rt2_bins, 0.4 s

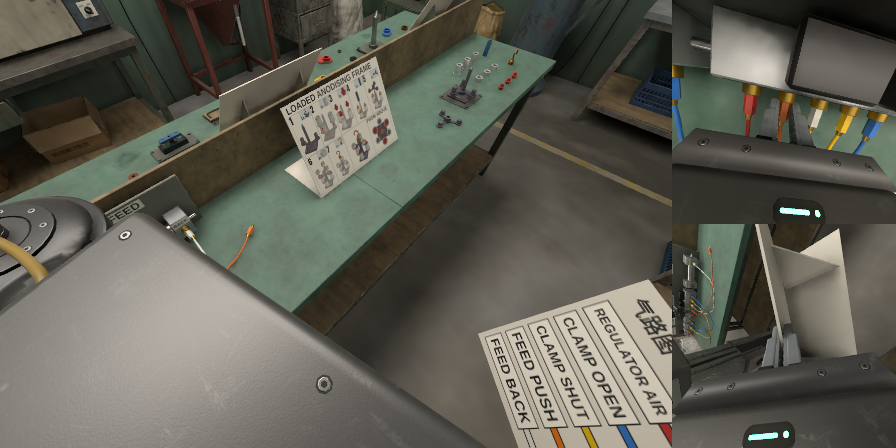R 330 -374 320, 6 62 -79, 53 -69 -50, 3. L -123 698 63, 4 24 -97, 98 -19 0, 15. Base. Head 33 55. Camera 110 40 737, 48 31 -82, 54 -84 0

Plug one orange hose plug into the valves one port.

0 128 128 128 128 128 128 255 128 128 128 128 128 128 190 128 128 128 128 128
